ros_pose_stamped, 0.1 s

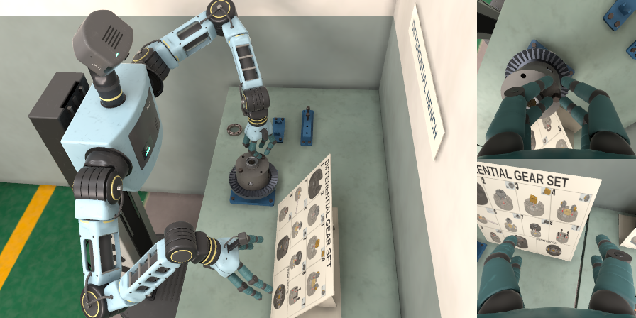R 469 -340 260, 69 19 -70, 27 -96 0, 112, tips 18 -66 131, 19 65 131, -19 65 132, -19 -66 131. L 415 138 142, 0 0 -100, 80 60 0, 11, tips 18 14 131, 19 -13 131, -19 -13 131, -19 13 131. Base. Camera 576 -836 1223, -16 64 -75, 99 14 -8
right_pose: {position: {x: 0.4690, y: -0.3400, z: 0.2599}, orientation: {x: -0.914, y: -0.124, z: -0.382, w: 0.051}}
right_gripper: {position: 0.1117}
right_thumb: {thumb_x: 0.0185, thumb_y: -0.0655, thumb_z: 0.1312}
right_index: {index_x: 0.0186, index_y: 0.0655, index_z: 0.1310}
right_middle: {middle_x: -0.0186, middle_y: 0.0653, middle_z: 0.1316}
right_ring: {ring_x: -0.0186, ring_y: -0.0658, ring_z: 0.1312}
left_pose: {position: {x: 0.4148, y: 0.1376, z: 0.1420}, orientation: {x: 0.446, y: 0.895, z: 0.001, w: 0.000}}
left_gripper: {position: 0.0107}
left_thumb: {thumb_x: 0.0182, thumb_y: 0.0142, thumb_z: 0.1307}
left_index: {index_x: 0.0186, index_y: -0.0127, index_z: 0.1314}
left_middle: {middle_x: -0.0186, middle_y: -0.0134, middle_z: 0.1312}
left_ring: {ring_x: -0.0186, ring_y: 0.0132, ring_z: 0.1311}
base: {forward: 0.0000, left: 0.0000, turn_left: 0.000}

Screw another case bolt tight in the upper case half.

right_pose: {position: {x: 0.4690, y: -0.3399, z: 0.2599}, orientation: {x: -0.914, y: -0.124, z: -0.382, w: 0.051}}
right_gripper: {position: 0.1112}
right_thumb: {thumb_x: 0.0184, thumb_y: -0.0657, thumb_z: 0.1312}
right_index: {index_x: 0.0186, index_y: 0.0652, index_z: 0.1309}
right_middle: {middle_x: -0.0186, middle_y: 0.0652, middle_z: 0.1315}
right_ring: {ring_x: -0.0186, ring_y: -0.0656, ring_z: 0.1312}
left_pose: {position: {x: 0.4116, y: 0.1359, z: 0.1367}, orientation: {x: 0.370, y: 0.929, z: -0.001, w: -0.004}}
left_gripper: {position: 0.0067}
left_thumb: {thumb_x: 0.0181, thumb_y: 0.0122, thumb_z: 0.1317}
left_index: {index_x: 0.0186, index_y: -0.0117, index_z: 0.1313}
left_middle: {middle_x: -0.0186, middle_y: -0.0124, middle_z: 0.1312}
left_ring: {ring_x: -0.0186, ring_y: 0.0122, ring_z: 0.1311}
base: {forward: -0.0001, left: 0.0002, turn_left: 0.001}
